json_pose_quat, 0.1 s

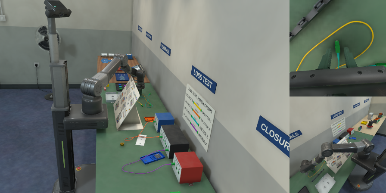R 515 571 25, 0 -1 -100, 55 84 -1, 30. Base. Camera 115 -1559 923, 19 90 -39, 98 -18 6
{"arm": {"position": [0.515, 0.571, 0.025], "rotation": [0.001, -0.285, -0.958, 0.003], "gripper": 0.030}, "base": [0.000, 0.000, 0.000]}

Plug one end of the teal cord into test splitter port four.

{"arm": {"position": [0.514, 0.571, 0.014], "rotation": [0.000, -0.285, -0.958, 0.002], "gripper": 0.022}}
